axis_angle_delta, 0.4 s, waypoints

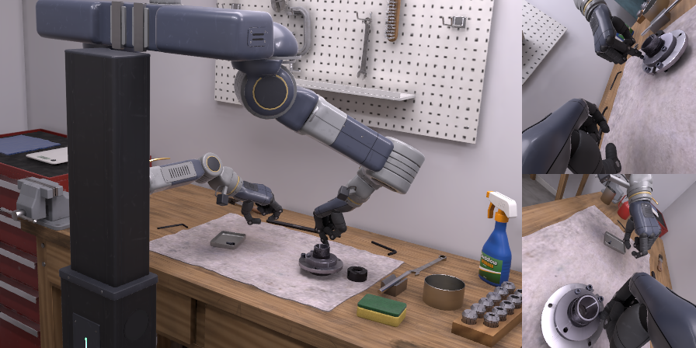R 487 -131 67, 0 -1 -100, -1 100 -1, 0, tips 21 44 80, 18 44 123, 6 44 74, -10 40 66, -22 39 60. L 494 70 72, 42 1 -91, -61 74 -27, 8, tips 17 -30 106, 18 -64 108, 7 -43 74, -10 -40 66, -21 -39 60. Base. Camera -932 -956 677, 78 57 -26, 60 -80 4

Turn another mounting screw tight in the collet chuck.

right position: -0.5 -0.2 -0.9; rotation: 0.00 0.01 -1.00 36.0; thumb: 0.0 0.0 0.0; index: -0.1 0.8 0.2; middle: 0.0 0.0 0.0; ring: 0.0 0.0 0.0; little: 0.0 0.0 0.1
left position: 0.1 0.0 0.0; rotation: 0.86 0.44 0.26 0.1; gripper: 0.9; thumb: 0.0 0.0 0.0; index: 0.0 0.1 0.0; middle: 0.0 0.0 0.0; ring: 0.0 0.0 0.0; little: 0.0 0.0 0.0
base: -0.1 0.0 0.0
